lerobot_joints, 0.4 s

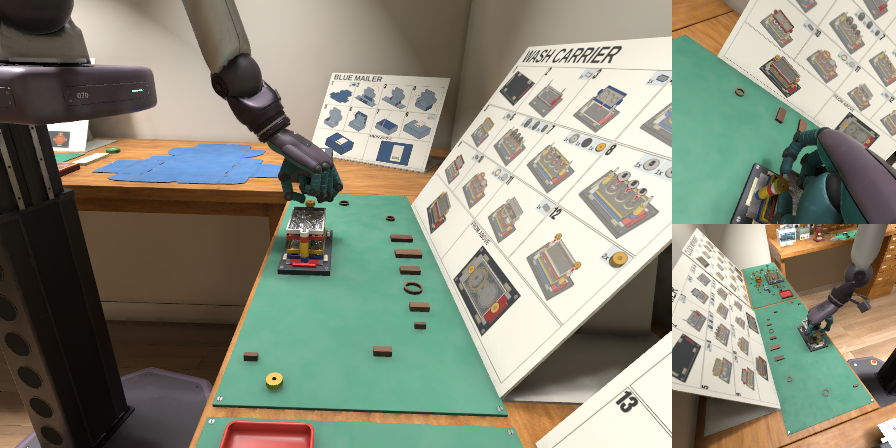R joints 15 52 21 120 19 -28 -33, 501 56 950, -1 0 -100, 99 12 -1, 8, tips 13 31 106, 23 64 108, 6 44 71, -10 41 64, -22 40 58. Torso joints 855. Base. Camera 690 -547 1186, -21 89 -39, 97 24 3
{"j1.pos": 14.8, "j2.pos": 51.6, "j3.pos": 21.3, "j4.pos": 120.1, "j5.pos": 18.5, "j6.pos": -27.7, "j7.pos": -32.7, "grip.pos": 8, "thumb_x.pos": 13.4, "thumb_y.pos": 31.4, "thumb_z.pos": 105.8, "index_x.pos": 23.0, "index_y.pos": 64.0, "index_z.pos": 107.8, "middle_x.pos": 6.1, "middle_y.pos": 44.2, "middle_z.pos": 71.5, "ring_x.pos": -9.6, "ring_y.pos": 40.9, "ring_z.pos": 64.1, "little_x.pos": -21.7, "little_y.pos": 40.2, "little_z.pos": 57.5, "t1.pos": 855.3, "forward.pos": 0.0, "left.pos": 0.0, "turn_left.pos": 0.0}

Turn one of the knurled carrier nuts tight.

{"j1.pos": 14.8, "j2.pos": 51.6, "j3.pos": 21.3, "j4.pos": 120.1, "j5.pos": 18.5, "j6.pos": -27.7, "j7.pos": -32.7, "grip.pos": 0, "thumb_x.pos": 8.4, "thumb_y.pos": 37.7, "thumb_z.pos": 105.8, "index_x.pos": 26.3, "index_y.pos": 55.6, "index_z.pos": 107.0, "middle_x.pos": 6.1, "middle_y.pos": 44.3, "middle_z.pos": 70.7, "ring_x.pos": -9.6, "ring_y.pos": 40.9, "ring_z.pos": 63.3, "little_x.pos": -21.5, "little_y.pos": 40.2, "little_z.pos": 57.6, "t1.pos": 855.3, "forward.pos": -0.2, "left.pos": 0.0, "turn_left.pos": 0.0}
